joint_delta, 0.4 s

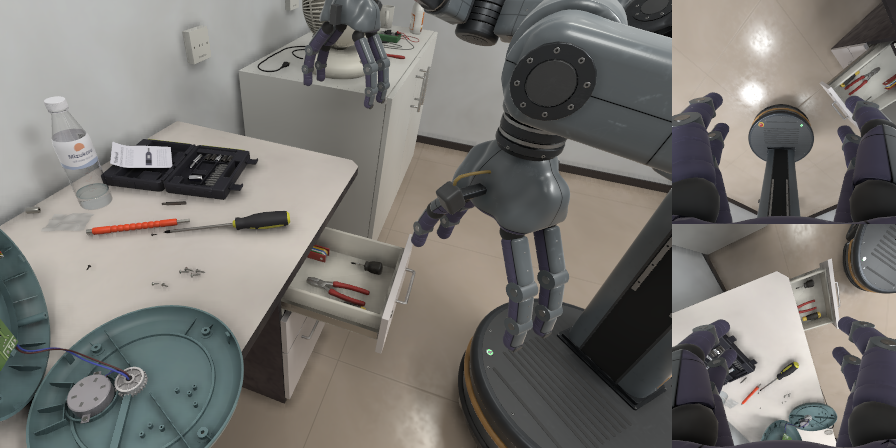R joints 45 76 -21 89 -102 112 67, 553 -511 513, 4 -1 -100, -46 89 -3, 138, tips 22 -78 176, 22 78 176, -22 78 176, -22 -79 176. L joints 92 25 -85 80 -89 96 -35, 612 -11 456, 0 0 -100, 0 -100 0, 151, tips 22 88 176, 22 -88 176, -22 -88 176, -22 88 176. Torso joints 510. Camera 925 209 798, -36 -69 -63, -90 42 5

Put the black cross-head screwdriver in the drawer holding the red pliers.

R610423393464446475185476t500510500i500483500m500483500r500517500
